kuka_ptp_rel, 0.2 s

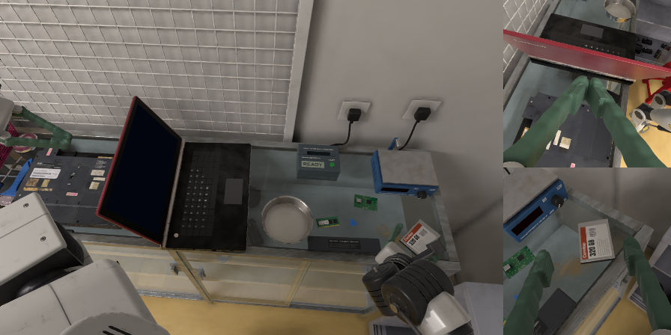R joints 111 22 -96 103 -66 -56 -21, 710 -111 1063, 81 3 -59, 3 -100 -2, 89. L joints 108 145 -67 117 -69 57 -133, 188 595 1243, 63 -47 -62, -61 -80 -1, 0. Torso joints 495. Camera 236 -55 1850, 34 42 -85, 76 -65 -1

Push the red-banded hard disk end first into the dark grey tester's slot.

R: PTP_REL {A1 -1.65, A2 0.38, A3 -3.49, A4 -3.80, A5 10.23, A6 -0.70, A7 -8.11}
L: PTP_REL {A1 -0.01, A2 0.05, A3 -0.02, A4 0.00, A5 -0.01, A6 0.04, A7 -0.07}
